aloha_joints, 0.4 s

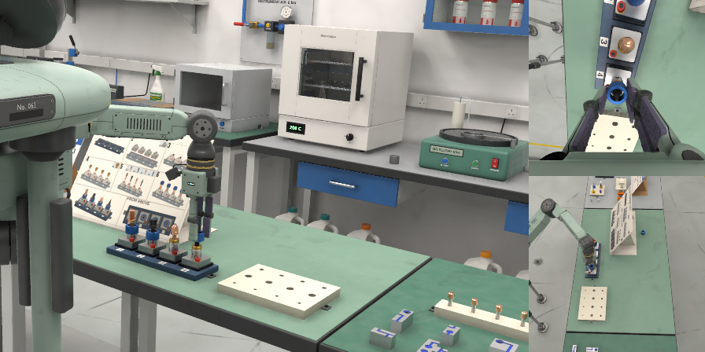R joints -40 112 85 105 68 89 -153, 681 -126 101, 0 0 -100, 100 -5 0, 30. Torso joints 606. Base. Camera -709 -738 584, 93 31 -22, 33 -94 7
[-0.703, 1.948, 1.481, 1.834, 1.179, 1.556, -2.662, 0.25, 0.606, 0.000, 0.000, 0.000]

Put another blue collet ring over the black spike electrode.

[-0.703, 1.937, 1.497, 1.845, 1.192, 1.540, -2.667, 0.18, 0.606, 0.000, 0.000, 0.000]
